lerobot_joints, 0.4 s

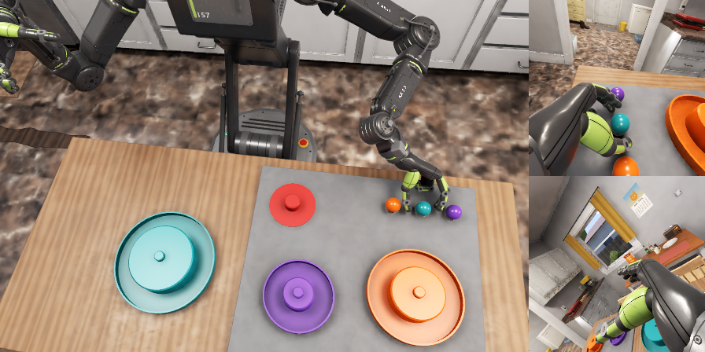R joints 44 31 20 119 -102 78 -107, 454 -229 443, 22 98 -5, 96 -21 17, 96, tips 15 -12 123, 21 106 124, 4 106 125, -13 107 122, -28 104 102. L joints -2 62 -6 109 5 -82 143, 460 557 37, 70 17 -69, 24 -97 0, 54, tips 15 -13 125, 24 -81 125, 6 -81 125, -10 -40 66, -21 -39 60. Torso joints 457. Base. Camera 859 327 939, -42 -16 -89, -19 98 -9
{"right_j1.pos": 44.0, "right_j2.pos": 31.2, "right_j3.pos": 19.5, "right_j4.pos": 119.5, "right_j5.pos": -101.7, "right_j6.pos": 77.5, "right_j7.pos": -106.9, "right_grip.pos": 100, "right_thumb_x.pos": 14.9, "right_thumb_y.pos": -12.0, "right_thumb_z.pos": 123.1, "right_index_x.pos": 21.1, "right_index_y.pos": 105.7, "right_index_z.pos": 124.2, "right_middle_x.pos": 3.9, "right_middle_y.pos": 106.3, "right_middle_z.pos": 125.3, "right_ring_x.pos": -12.5, "right_ring_y.pos": 106.7, "right_ring_z.pos": 121.6, "right_little_x.pos": -28.2, "right_little_y.pos": 104.4, "right_little_z.pos": 102.2, "left_j1.pos": -2.4, "left_j2.pos": 61.6, "left_j3.pos": -5.7, "left_j4.pos": 108.6, "left_j5.pos": 4.6, "left_j6.pos": -81.8, "left_j7.pos": 142.8, "left_grip.pos": 56, "left_thumb_x.pos": 14.8, "left_thumb_y.pos": -12.6, "left_thumb_z.pos": 124.7, "left_index_x.pos": 23.7, "left_index_y.pos": -81.0, "left_index_z.pos": 125.3, "left_middle_x.pos": 6.1, "left_middle_y.pos": -81.2, "left_middle_z.pos": 125.3, "left_ring_x.pos": -9.6, "left_ring_y.pos": -40.1, "left_ring_z.pos": 66.1, "left_little_x.pos": -21.2, "left_little_y.pos": -39.2, "left_little_z.pos": 59.5, "t1.pos": 457.1, "forward.pos": 0.0, "left.pos": 0.0, "turn_left.pos": 0.0}

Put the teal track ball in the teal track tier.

{"right_j1.pos": 44.0, "right_j2.pos": 31.2, "right_j3.pos": 19.5, "right_j4.pos": 119.5, "right_j5.pos": -101.7, "right_j6.pos": 77.5, "right_j7.pos": -106.9, "right_grip.pos": 100, "right_thumb_x.pos": 14.9, "right_thumb_y.pos": -12.0, "right_thumb_z.pos": 123.1, "right_index_x.pos": 21.1, "right_index_y.pos": 105.6, "right_index_z.pos": 124.3, "right_middle_x.pos": 3.9, "right_middle_y.pos": 106.3, "right_middle_z.pos": 125.3, "right_ring_x.pos": -12.6, "right_ring_y.pos": 106.7, "right_ring_z.pos": 121.6, "right_little_x.pos": -28.2, "right_little_y.pos": 104.3, "right_little_z.pos": 102.2, "left_j1.pos": -2.7, "left_j2.pos": 61.7, "left_j3.pos": -5.5, "left_j4.pos": 108.6, "left_j5.pos": 4.5, "left_j6.pos": -81.6, "left_j7.pos": 142.9, "left_grip.pos": 47, "left_thumb_x.pos": 14.8, "left_thumb_y.pos": -19.5, "left_thumb_z.pos": 124.7, "left_index_x.pos": 23.7, "left_index_y.pos": -75.0, "left_index_z.pos": 125.3, "left_middle_x.pos": 6.1, "left_middle_y.pos": -75.2, "left_middle_z.pos": 125.3, "left_ring_x.pos": -9.7, "left_ring_y.pos": -40.1, "left_ring_z.pos": 66.4, "left_little_x.pos": -20.9, "left_little_y.pos": -38.9, "left_little_z.pos": 59.7, "t1.pos": 457.2, "forward.pos": -0.1, "left.pos": 0.0, "turn_left.pos": 0.0}
